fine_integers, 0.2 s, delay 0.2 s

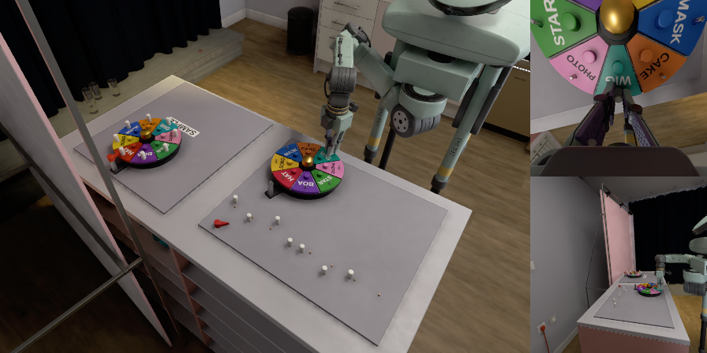R 416 -178 75, 1 0 -100, -29 -96 0, 11. Base. Camera 1236 188 855, -55 -42 -72, -60 80 -1
41606,-17829,7510,31063,-4541,152,1086,0,0,0

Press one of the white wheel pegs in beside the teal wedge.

41724,-17627,8181,31089,-4529,26,44,-4,-12,0
